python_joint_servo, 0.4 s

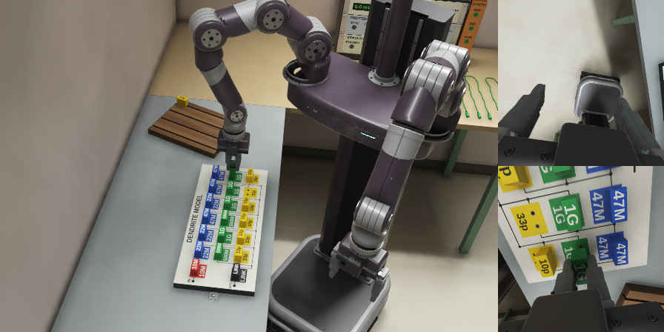R joints 39 51 41 111 1 -23 -71, 219 -319 76, -1 0 -100, 51 -86 -1, 18. L joints 7 37 27 78 0 37 -7, 504 242 246, 0 0 -100, 0 -100 0, 94. Torso joints 840. Base. Camera 1270 464 1270, -61 -42 -67, -60 80 4
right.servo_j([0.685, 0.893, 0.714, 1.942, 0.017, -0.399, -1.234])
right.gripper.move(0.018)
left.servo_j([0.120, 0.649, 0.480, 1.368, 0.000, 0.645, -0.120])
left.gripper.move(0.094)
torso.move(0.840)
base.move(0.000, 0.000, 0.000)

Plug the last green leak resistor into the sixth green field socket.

right.servo_j([0.691, 0.915, 0.717, 1.921, -0.001, -0.401, -1.234])
right.gripper.move(0.000)
left.servo_j([0.121, 0.650, 0.479, 1.366, 0.000, 0.647, -0.121])
